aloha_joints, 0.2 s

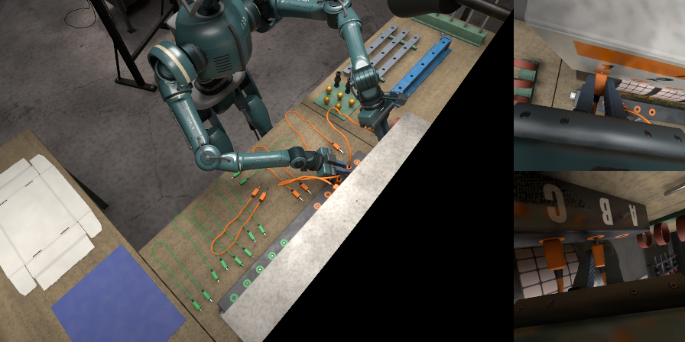R joints 56 21 -75 74 -133 22 14, 627 21 80, 62 62 -48, -71 71 -1, 15. L joints 102 12 -104 57 -96 66 -132, 687 86 267, 51 0 -86, 0 -100 0, 15. Torso joints 395. Base. Camera 872 -577 1134, -40 31 -86, 72 68 -9
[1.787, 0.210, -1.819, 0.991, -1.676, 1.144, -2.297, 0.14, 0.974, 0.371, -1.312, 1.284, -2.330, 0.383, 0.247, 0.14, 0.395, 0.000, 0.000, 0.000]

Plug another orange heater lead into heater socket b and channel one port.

[1.795, 0.231, -1.824, 1.034, -1.695, 1.129, -2.265, 0.00, 0.977, 0.362, -1.322, 1.268, -2.308, 0.393, 0.236, 0.00, 0.395, 0.000, 0.000, 0.000]
